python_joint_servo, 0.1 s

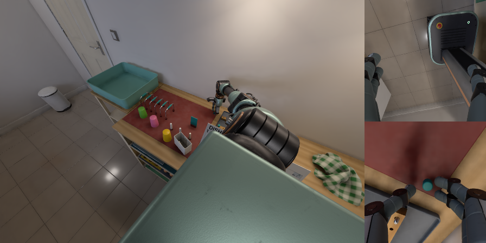R joints 14 57 35 59 -74 5, 330 -740 895, 0 0 -100, 63 -78 0, 27, tips 0 -23 145, 12 22 147, -12 22 146. L joints -50 14 133 12 -85 90, 145 258 868, -5 -4 -100, -15 -99 4, 126, tips 0 75 145, 12 -74 147, -12 -74 147. Torso joints 846. Base. Head -50 51. Camera 99 -61 1602, 40 -48 -78, -77 -64 0
right.servo_j([0.245, 1.003, 0.616, 1.025, -1.284, 0.092])
right.gripper.move(0.027)
right.move_thumb(0.000, -0.023, 0.145)
right.move_index(0.012, 0.022, 0.147)
right.move_middle(-0.012, 0.022, 0.146)
left.servo_j([-0.871, 0.243, 2.324, 0.202, -1.484, 1.576])
left.gripper.move(0.126)
left.move_thumb(0.000, 0.075, 0.145)
left.move_index(0.012, -0.074, 0.147)
left.move_middle(-0.012, -0.074, 0.147)
torso.move(0.846)
base.move(0.000, 0.000, 0.000)
head.move(-0.879, 0.889)

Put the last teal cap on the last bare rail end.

right.servo_j([0.286, 0.979, 0.560, 0.988, -1.262, 0.063])
right.move_index(0.012, 0.022, 0.146)
head.move(-0.878, 0.889)
